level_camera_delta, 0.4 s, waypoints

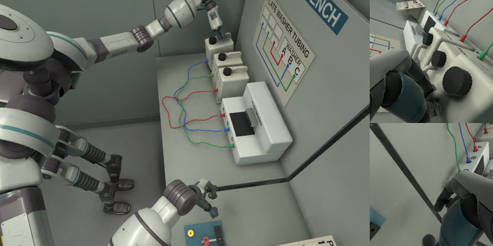R 118 884 215, 67 68 -31, 6 37 93, 31, tips 24 23 135, 24 94 137, 9 55 92. L 224 789 1181, 54 84 7, -12 0 99, 0, tips 25 -46 152, 30 -61 152, 7 -65 156. Base. Camera 1894, -1 83 56, 100 1 0

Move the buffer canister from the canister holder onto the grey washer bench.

R498501499500500500501t500500500i500501500m500500500 L402462488500500499500t500476491i499511495m500512494 B500500500
